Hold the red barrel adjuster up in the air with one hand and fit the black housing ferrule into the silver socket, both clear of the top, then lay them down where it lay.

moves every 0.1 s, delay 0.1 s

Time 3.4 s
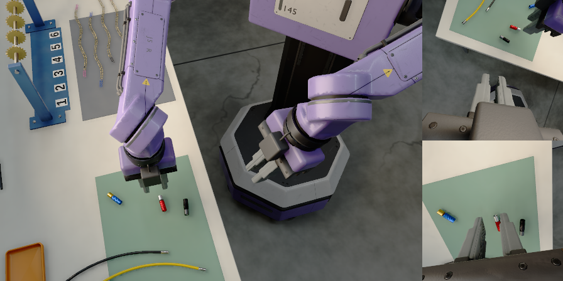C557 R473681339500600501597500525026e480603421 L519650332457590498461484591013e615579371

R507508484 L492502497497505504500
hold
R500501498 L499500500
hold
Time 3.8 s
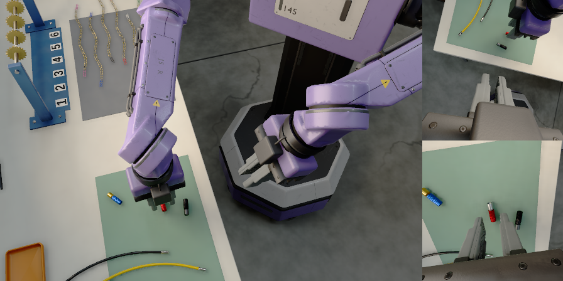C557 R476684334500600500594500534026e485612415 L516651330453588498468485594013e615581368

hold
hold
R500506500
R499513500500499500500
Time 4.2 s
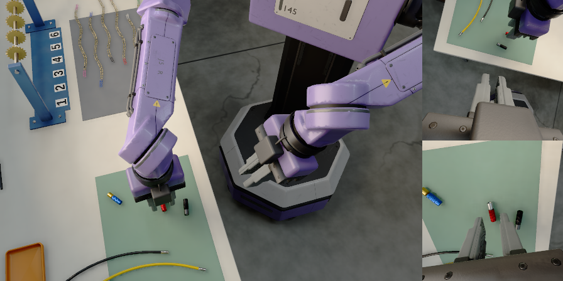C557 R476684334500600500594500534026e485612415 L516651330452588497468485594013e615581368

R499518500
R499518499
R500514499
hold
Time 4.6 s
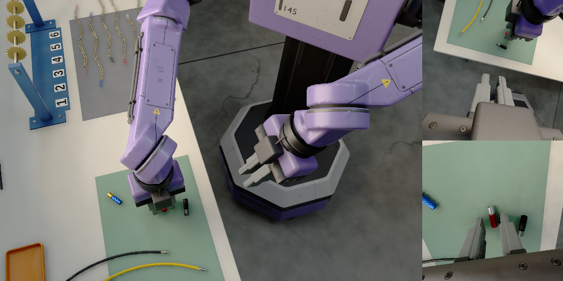C557 R476690333500600500594500534026e485615414 L516651330452588497468485593013e615581368

R501503500
hold
hold
R500500500499500500474
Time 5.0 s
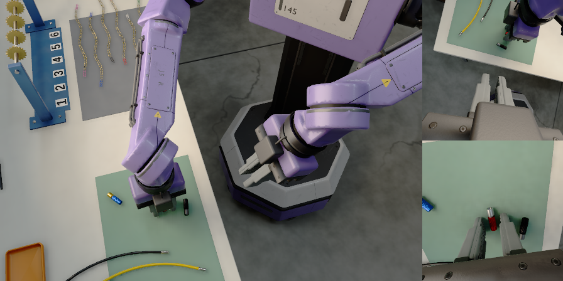C557 R476691333500600500594500535026e485616414 L516651330452588497468485593013e615581368

hold
hold
hold
hold
hold
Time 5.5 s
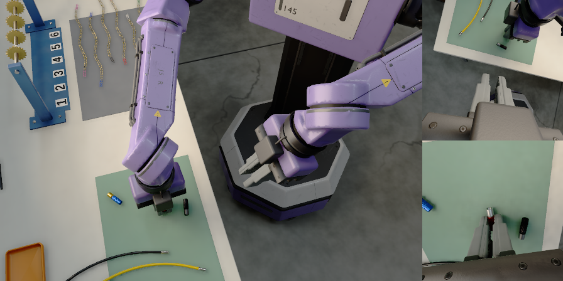C557 R476691333500600499594500535009e484615414 L516651330452588497468485593013e615581368

R500495501 L496503499499501501500
R500489503 L492506497499502502500
R502479505499498499500 L486512493498504503500
R504474507497495498500 L481516490497505504500
R506473508494491496500 L477520488496506505500
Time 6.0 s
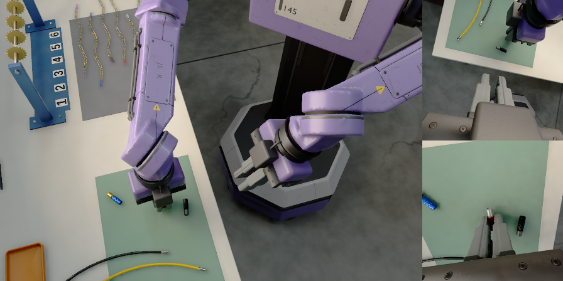C557 R476687334500600499594500535009e484612416 L513653329450587498471486595013e614583367

R507476509490487495500e481468525 L474521487495507506500
R509478509488485494500e477471529 L474521486495507506500
R511479509486483494500e475475531 L474521486495507506500
R512480510485483494500 L474521486495506506500
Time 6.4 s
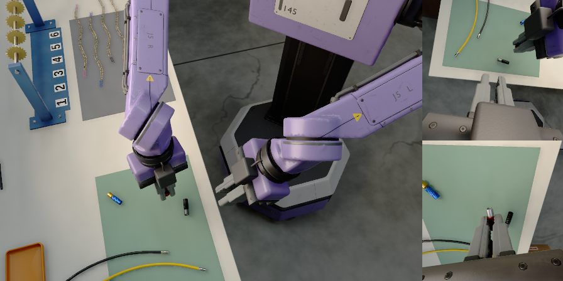C557 R478679337506599488587500549009e478602423 L505660325445584497479489597013e608590362

R512480510485482495500 L474522486495506506500
R511479510484483495500 L474522486494506506500
R511479510484483496500 L474522486494506506500
R511479509483483497500 L474521486494506506500
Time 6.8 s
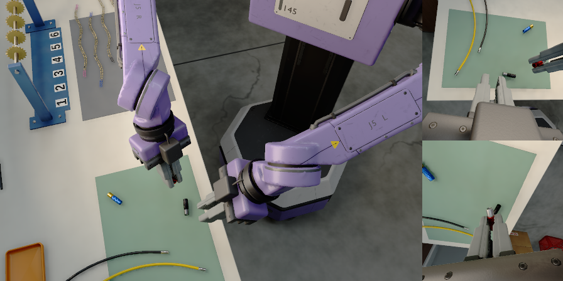C557 R482672340516595472576506565009e469596434 L496668320440580497487494599013e602599358

R511480510483484498500 L474521486494506506500
R511479509483484498500 L474521486494506506500
R511479510483484499500 L474521486494506506500
R511478510482485499500 L474521487494506506500
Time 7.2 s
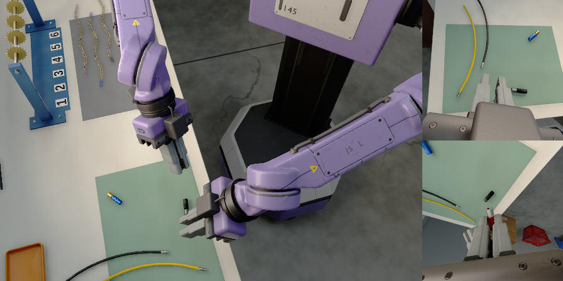C557 R486665343525587458563519576009e461595445 L487675315435576497494500600013e596609355

R510479510482486500500 L475520487494506505500
R508483508485489500500 L480516490495504505500
R506487506489492500500 L486512492496503504500
L492506495
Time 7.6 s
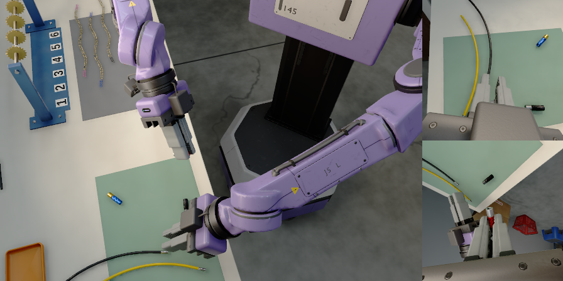C557 R489658347533577445550535579009e454598457 L479682311430571496501506600013e588623356

hold
hold
hold
hold
L496503499
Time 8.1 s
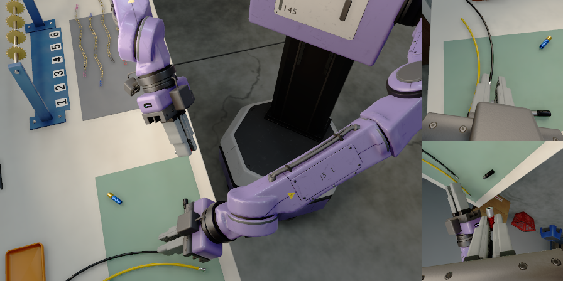C557 R490657347534576444549537579009e453598458 L478682310429570496501507600013e587624356

L492507498
L486512498500499500500
L483514498
L484513498
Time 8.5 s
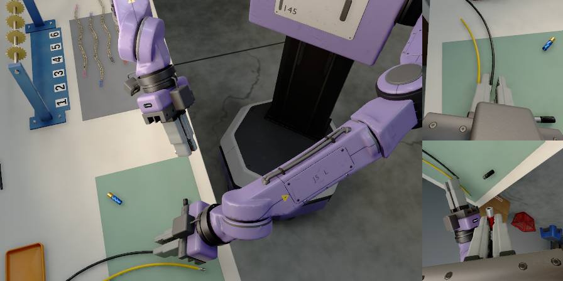C557 R490657347534576444549537579009e453598458 L475685310429570496501507600013e583627357

L488511499
L493507500
L496504500
hold
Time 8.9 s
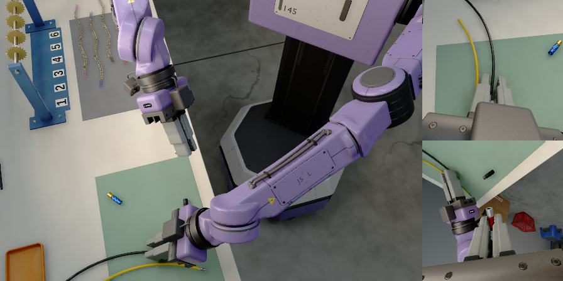C557 R490657347534576444549537579009e453598458 L471688310429570496501507600013e576635362

hold
hold
L499501500500500500487
hold
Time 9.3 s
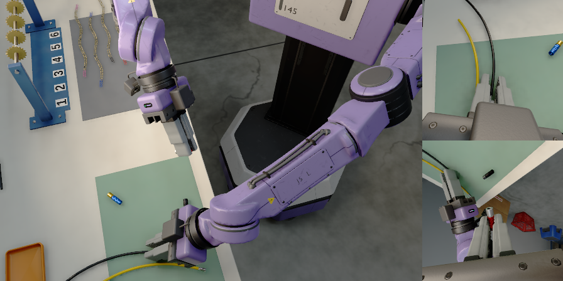C557 R490657347534576444549537579009e453598458 L471688309429570495500507600004e575635363

hold
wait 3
R501500499498498501500 L501496501
R501499498495496501500 L502489502
R503499496491494501500 L506475505
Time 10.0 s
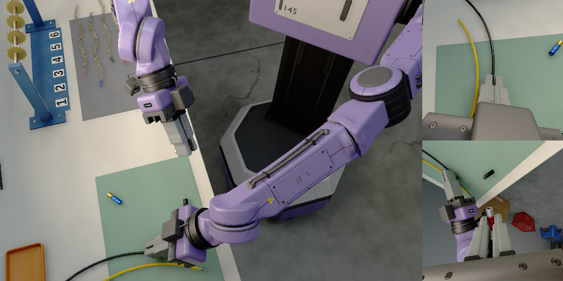C557 R490657347534576444549537579009e453598458 L471688310429570495501507600004e575635363

R504497495487492501500 L510463507
R505497495484490502500 L513455510503498501500
R504497494483490503500 L513456511506497502500
R504498494482490503500 L509465511511494504500
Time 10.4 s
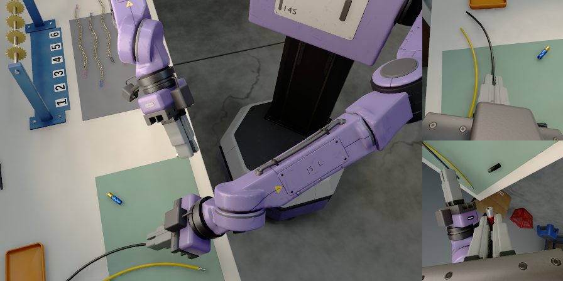C557 R491656345538567437540550577009e450604460 L474676312429570495499506600004e585620358

R504498494482491503500 L506475510515492506500
R504497494482491503500 L503483509518490507500e517495493
R505497494482491503500 L502485508519489508500
R505496494481492504500 L502486508520490508500
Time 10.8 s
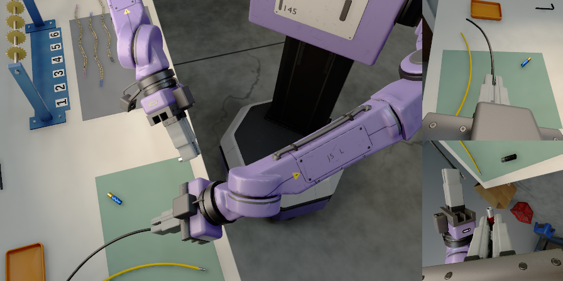C557 R492656343542557429530565570009e447609462 L476668315425566499491492599004e589616356

R505497494481493504500 L502486508520490508500
R505496495481493504500 L503486508521490507500
R504497495481494504500 L503486509521490507500
R504497495481494505500 L502486509521491507500
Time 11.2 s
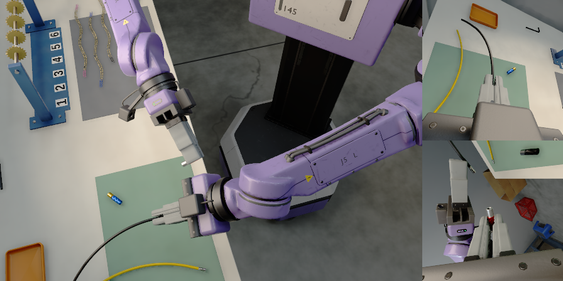C557 R494655341547541422520581555009e444621463 L477663318419558504480465591004e595615353

R504497495481495505500 L502486508521492507500
R504496494481495505500 L502487508521492506500
R504496494480496505500 L503487508521492506500
R503496495480497505500 L503487509522492506500
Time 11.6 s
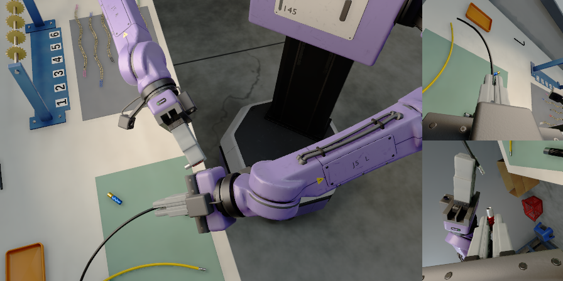C557 R495654339550528418512591539009e443629464 L478659320415551509475445580004e599616352

R503497496480498505500 L503486508522493506500
R504496496480498505500 L503486509522494506500
R504497495481499505500 L503486508521494505500
R503497496483499505500 L505489509518495504500
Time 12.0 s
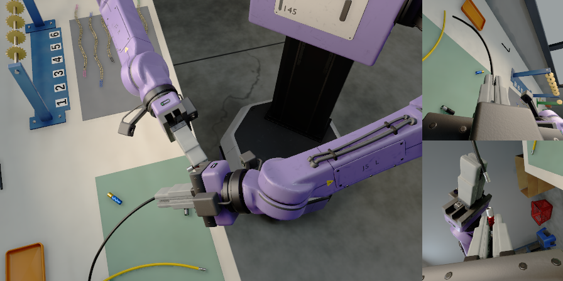C557 R496652338552513415505598518009e443644464 L479654323410543513473425561004e603616351

R502497497487500504500 L507490508515496504500
R501498499492500502500 L509494508
L508497506505499501500
R501500500498500500500 L506499504
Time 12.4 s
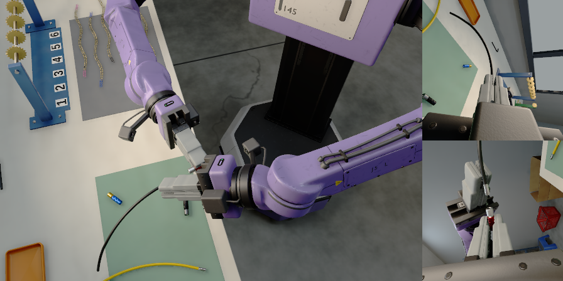C557 R497651337552501414500600501009e446656464 L481651326408536516474414544004e608616350

hold
hold
hold
hold
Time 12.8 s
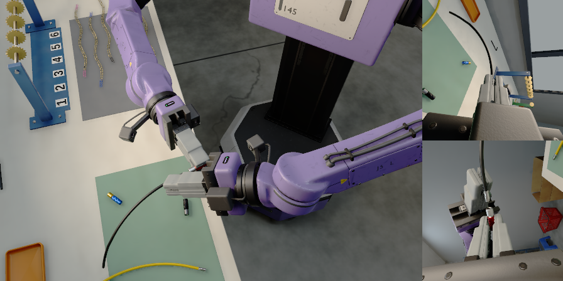C557 R497652337552500414500600500009e447657464 L482651327408536516474414543004e609616350

L501500501
L503500502
L504500502
L505499502
L505499502
L504499502
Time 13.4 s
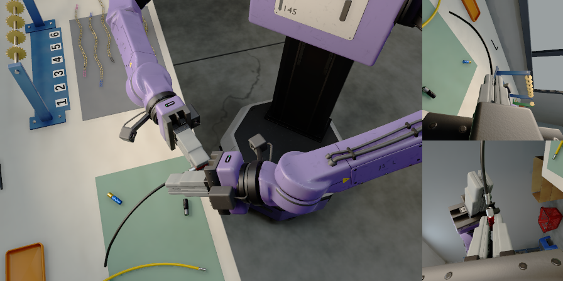C557 R497652337552500414500600500009e447657464 L483651327408536516474414543004e610615349

hold
L501500501
hold
hold
hold
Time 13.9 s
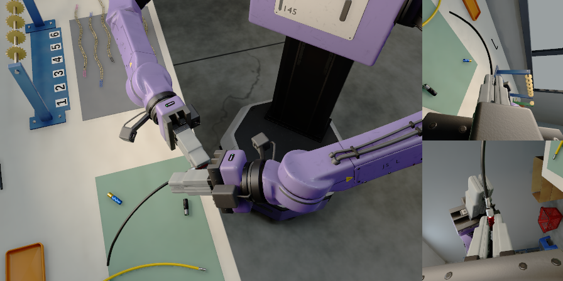C557 R497652337552500414500600500009e447657464 L484651328408536516474414543004e612615349

L501500501
L502500501
hold
L503499501
L503499502
hold
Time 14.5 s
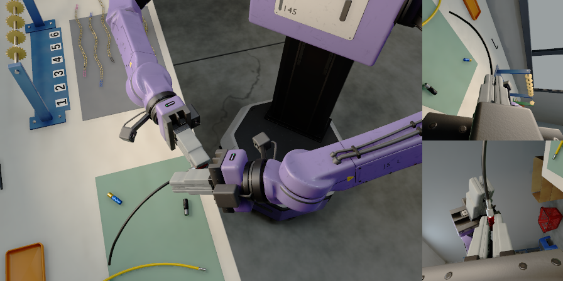C557 R497652337552500414500600500009e447657464 L485651328408536516474414543004e612615349

hold
hold
hold
L502500501
L503500502
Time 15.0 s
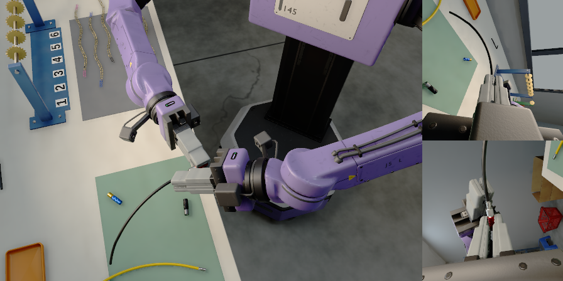C557 R497652337552500414500600500009e447657464 L485651328408536516474414543004e613615349

L505500503
L506500504
L507500505
L506500505
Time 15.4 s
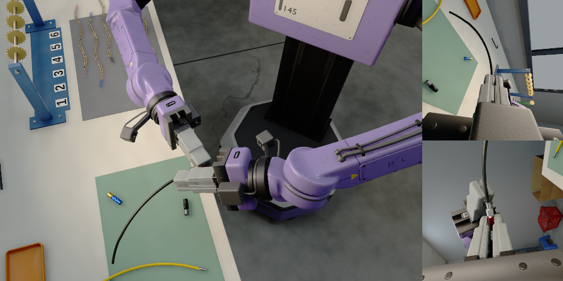C557 R498652337552500415500600500009e447658464 L486651329408536515474414543004e614614349

R497499498 L505500504
hold
hold
hold
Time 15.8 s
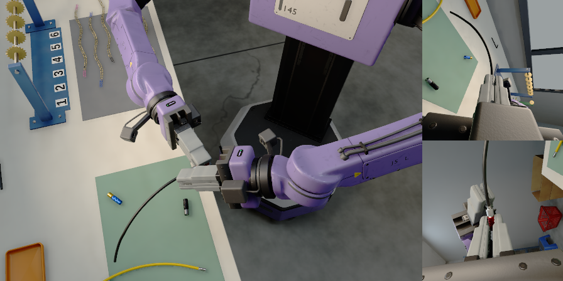C557 R498652337552500415500600500009e447657464 L488651330408536515474413543004e616614349

hold
L501500502
L500500501
L499500500
L498500500
L498500500500501500500
hold
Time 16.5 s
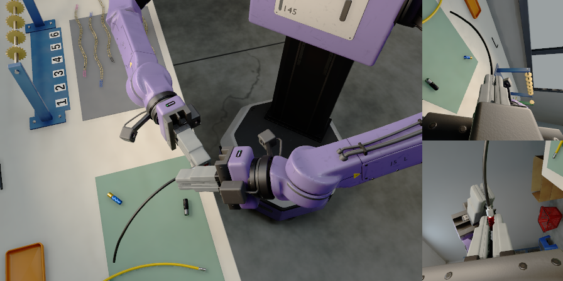C557 R497652337552500415500600500009e447657464 L487651329408536515474414543004e615614349

hold
hold
R500500500500500500514
hold
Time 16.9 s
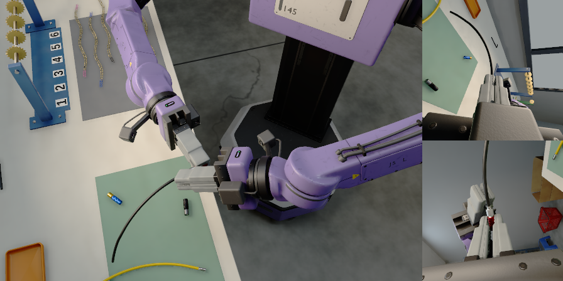C557 R497652336552500414500600500023e447657464 L487651329408536516474414543004e615614349

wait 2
R500500503
R497500508
R492499517 L500500500
R486498528 L499501500499500500500
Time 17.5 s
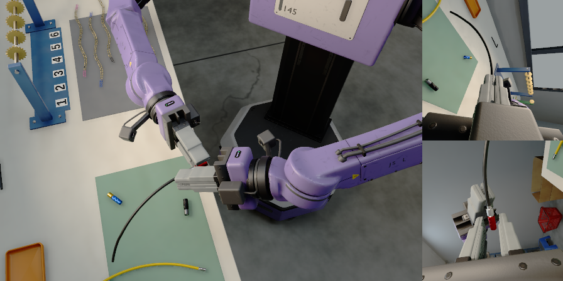C557 R497652337552500414500600500023e446657465 L487651329408536516474414543004e615614349

R478495537 L497503501496500499500
R470492542 L493506502490500497500
R462488545 L489510502485501494500
R457486547 L485513502480501492500
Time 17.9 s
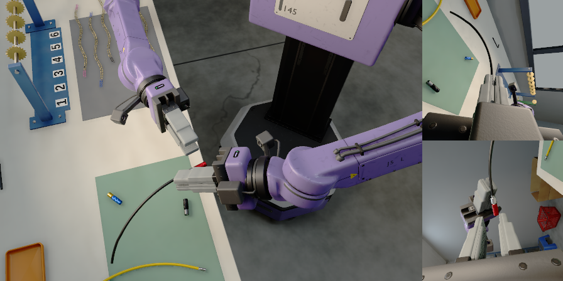C557 R490651348551500414500600500023e445657477 L486652329408537515473415546004e614614349

R458486544500499500540 L483514502479502491500
R464488537500499500540 L483515502477502491500
R476490525500499500534 L483515502477503490500
R486494514 L483515502477503490500
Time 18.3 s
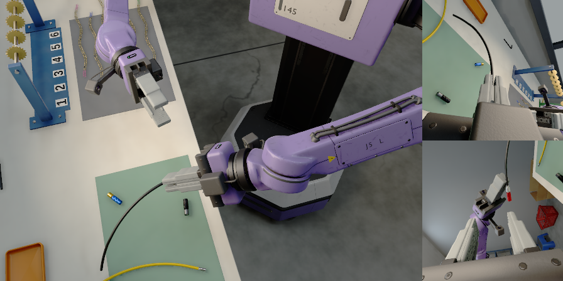C557 R477646363552500414500600500062e445652493 L480656330413548507467431565004e605608353

R494497505499500500500 L483514501478503490500
L483515502478503489500
L483515502478504489500
L483514502478504488500
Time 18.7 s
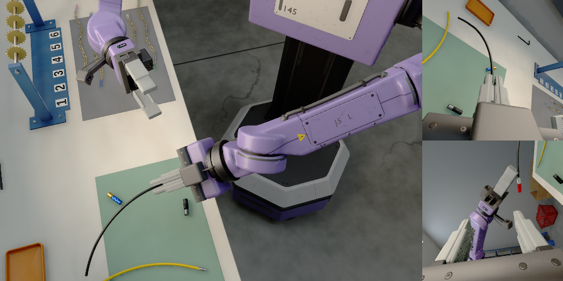C557 R473645366552500414500600500066e445650497 L475661331419558496464455581004e594602359

L483514501479505488500
L484514502479505488500
L485518502481505489500
L488523502484504491500
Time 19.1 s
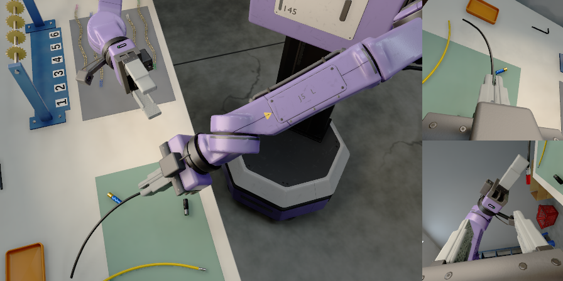C557 R473645366552500414500600500066e445650497 L469666332427567485464482592004e582599368

L492532501489502493500
L496541500494501496500
L498543500
L500539500
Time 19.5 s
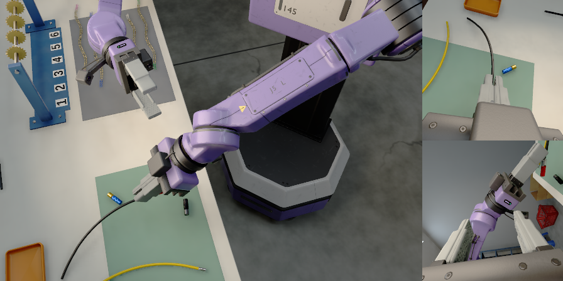C557 R473645366552500414500600500066e445650497 L465678332433570477467499594004e572605374

L500529501
L501518500
L501509500
L501504500
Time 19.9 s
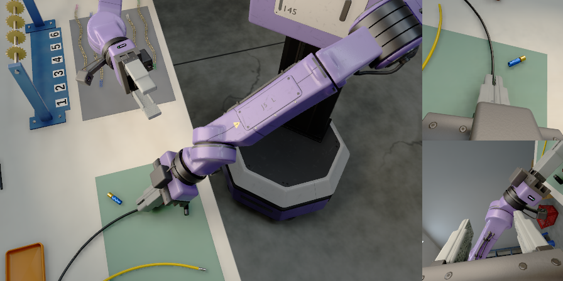C557 R473645366552500414500600500066e445650497 L465687332433570477467500594004e570609374

hold
hold
R500500500 L500502500500500500514
hold
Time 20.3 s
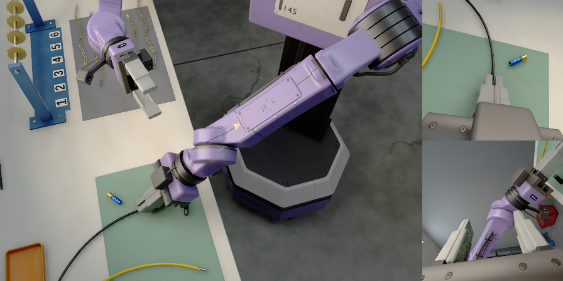C557 R473645366552500414500600500066e445650497 L465688332433570477467500594004e570609373

hold
hold
L500499500
L500495501
